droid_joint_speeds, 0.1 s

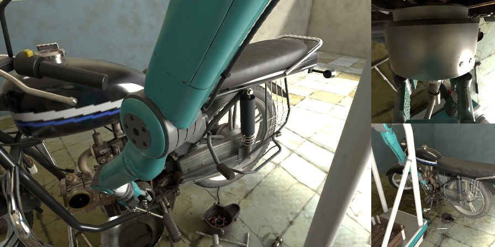R joints -7 25 25 -37 -52 42, 821 -44 378, 12 -46 -88, -22 -88 43, 41. Camera 257 211 1039, 65 -57 -49, -68 -73 -5

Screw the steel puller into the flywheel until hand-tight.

[0.00, 0.00, 0.00, 0.00, 0.00, 0.00, 0.99]
